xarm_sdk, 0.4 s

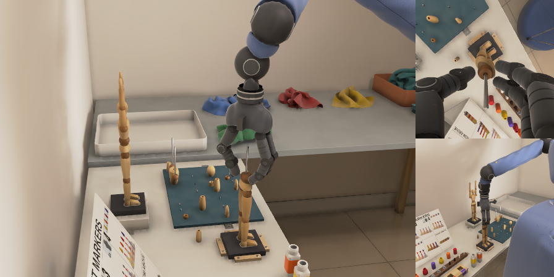R 635 40 208, 1 0 -100, -97 24 -1, 31, tips 0 -27 177, 15 26 178, -15 25 178. Camera 471 1027 709, 23 -89 -39, -97 -26 2
arm.set_servo_cartesian([635.3, 40.5, 207.6, -179.7, 0.1, -104.0])
arm.set_gripper_position(171)
arm.move_thumb(0.0, -27.5, 176.5)
arm.move_index(15.2, 25.9, 178.1)
arm.move_middle(-15.2, 25.4, 177.6)

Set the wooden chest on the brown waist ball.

arm.set_servo_cartesian([634.5, 40.7, 240.1, -179.7, 0.1, -104.0])
arm.set_gripper_position(172)
arm.move_thumb(0.0, -27.1, 176.6)
arm.move_index(15.2, 26.1, 178.1)
arm.move_middle(-15.2, 25.3, 177.6)
